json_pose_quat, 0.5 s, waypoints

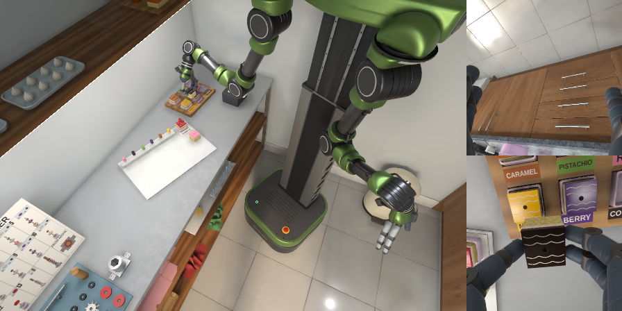R 202 -675 134, 1 1 -100, -97 -25 -1, 39, tips 0 -28 145, 12 28 147, -12 28 147. L 174 520 214, 21 37 -90, -97 16 -16, 126, tips 0 75 145, 12 -74 147, -12 -74 147. Base. Camera 773 397 1119, -37 -46 -81, -75 66 -3
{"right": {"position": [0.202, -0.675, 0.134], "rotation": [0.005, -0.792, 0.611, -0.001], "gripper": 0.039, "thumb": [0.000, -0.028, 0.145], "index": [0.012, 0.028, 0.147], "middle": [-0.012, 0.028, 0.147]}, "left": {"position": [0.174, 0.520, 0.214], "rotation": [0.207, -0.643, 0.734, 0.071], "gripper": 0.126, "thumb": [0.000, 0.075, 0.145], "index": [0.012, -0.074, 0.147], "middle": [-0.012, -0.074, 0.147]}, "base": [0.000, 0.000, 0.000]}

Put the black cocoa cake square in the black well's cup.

{"right": {"position": [0.092, -0.740, 0.109], "rotation": [0.004, -0.806, 0.592, -0.002], "gripper": 0.024, "thumb": [0.000, -0.026, 0.144], "index": [0.012, 0.026, 0.146], "middle": [-0.012, 0.026, 0.146]}}
